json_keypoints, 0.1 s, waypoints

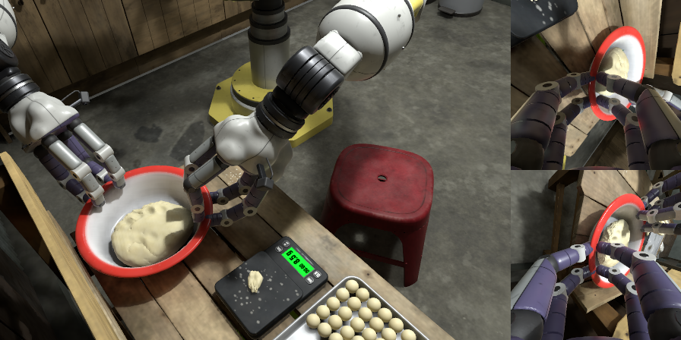R 947 -395 533, 37 53 -76, 44 62 65, 0, tips 30 -13 233, 29 12 231, -29 11 231, -29 -13 232. L 1004 -177 532, 14 -63 -76, 7 -76 65, 0, tips 29 12 230, 29 -14 232, -29 -11 231, -29 12 231. Camera 1519 -44 1171, -69 -3 -72, 2 100 -6
{"right": {"points": [901.8, -458.7, 624.4, 942.2, -400.9, 526.8, 950.9, -388.5, 539.8], "thumb": [29.5, -13.0, 232.5], "index": [29.5, 12.2, 231.2], "middle": [-29.5, 11.4, 231.1], "ring": [-29.5, -12.6, 231.6]}, "left": {"points": [987.9, -100.6, 623.5, 1005.1, -184.2, 538.6, 1003.6, -169.0, 525.6], "thumb": [29.5, 11.6, 230.5], "index": [29.5, -13.7, 231.9], "middle": [-29.5, -10.7, 230.6], "ring": [-29.5, 12.2, 231.2]}}

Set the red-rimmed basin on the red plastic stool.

{"right": {"points": [902.9, -458.1, 639.8, 942.1, -401.0, 541.3, 950.8, -388.3, 554.1], "thumb": [29.5, 1.7, 226.1], "index": [29.5, -7.4, 222.3], "middle": [-29.5, -7.6, 222.2], "ring": [-29.5, 7.2, 222.4]}, "left": {"points": [987.4, -102.1, 639.1, 1005.2, -184.4, 553.0, 1003.9, -169.0, 540.3], "thumb": [29.5, 2.7, 225.9], "index": [29.5, 6.7, 222.1], "middle": [-29.5, 6.8, 221.9], "ring": [-29.5, -7.2, 221.7]}}
